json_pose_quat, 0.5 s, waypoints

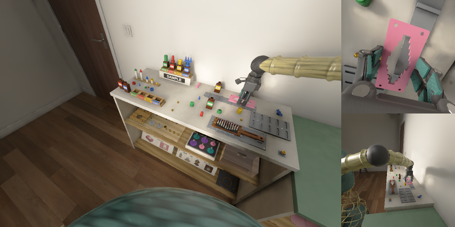R 838 -329 69, 2 0 -100, 94 -34 1, 72. Base. Head 10 45. Camera 130 13 593, 69 12 -71, 17 -99 0
{"arm": {"position": [0.838, -0.329, 0.069], "rotation": [0.004, 0.817, 0.576, 0.007], "gripper": 0.072}, "base": [0.000, 0.000, 0.000], "head": [0.168, 0.791]}

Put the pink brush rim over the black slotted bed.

{"arm": {"position": [0.678, -0.243, 0.077], "rotation": [0.002, 0.817, 0.576, 0.005], "gripper": 0.062}}
